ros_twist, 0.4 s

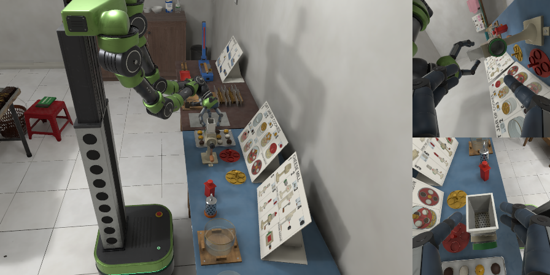R 469 75 1021, -3 -73 -69, -100 2 2, 61, tips 0 -40 145, 12 38 146, -12 38 146. L 470 279 989, 2 -100 0, 43 1 -90, 74, tips 0 46 145, 12 -45 147, -12 -45 146. Base. Camera 256 -1361 1961, 11 81 -58, 99 -11 3

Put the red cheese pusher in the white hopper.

right_twist: {linear: {x: 0.004, y: 0.074, z: 0.098}, angular: {x: 0.00, y: 0.00, z: 0.00}}
right_gripper: {position: 0.061}
right_thumb: {thumb_x: 0.000, thumb_y: 0.000, thumb_z: 0.000}
right_index: {index_x: 0.000, index_y: 0.000, index_z: 0.000}
right_middle: {middle_x: 0.000, middle_y: 0.000, middle_z: 0.000}
left_twist: {linear: {x: 0.000, y: 0.000, z: 0.000}, angular: {x: 0.00, y: 0.00, z: 0.00}}
left_gripper: {position: 0.074}
left_thumb: {thumb_x: 0.000, thumb_y: 0.000, thumb_z: 0.000}
left_index: {index_x: 0.000, index_y: 0.000, index_z: 0.000}
left_middle: {middle_x: 0.000, middle_y: 0.000, middle_z: 0.000}
cmd_vel: {linear: {x: 0.000, y: 0.000}, angular: {z: 0.000}}
